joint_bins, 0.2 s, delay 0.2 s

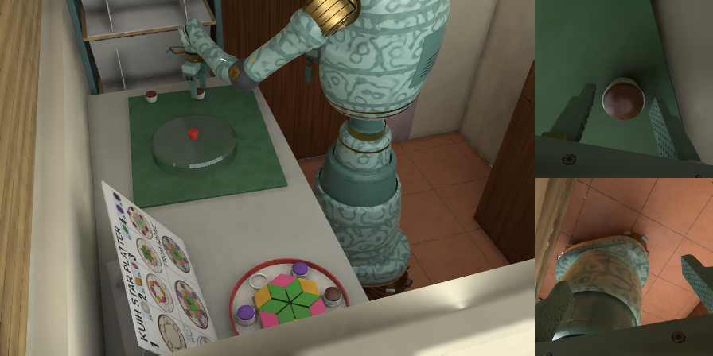R joints 32 44 -70 119 71 -103 101, 294 -175 -8, 0 1 -100, 0 -100 -1, 110. L joints 44 15 -32 68 71 -120 76, 538 212 37, 0 0 -100, 23 -97 0, 56. Torso joints 377. Base. Camera -521 1361 1034, 41 -61 -67, -83 -56 0

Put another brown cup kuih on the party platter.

128 128 128 128 128 128 128 255 128 128 128 128 128 128 128 129 128 128 128 128
